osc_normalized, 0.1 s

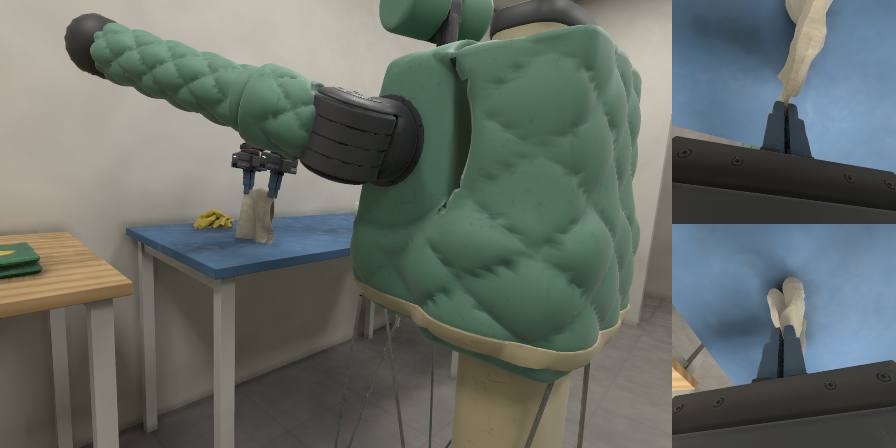R 778 -1 958, -11 12 -99, 0 -99 -12, 3. L 628 3 958, 15 11 -98, 1 -99 -11, 2. Base. Camera -346 670 1040, 71 -69 -14, -69 -72 4

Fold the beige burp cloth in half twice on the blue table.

[0.000, -0.055, -0.046, 0.047, -0.003, 0.000, 0.98, -0.002, -0.056, -0.045, 0.049, 0.001, 0.007, 0.90, 0.000, 0.000, 0.000]
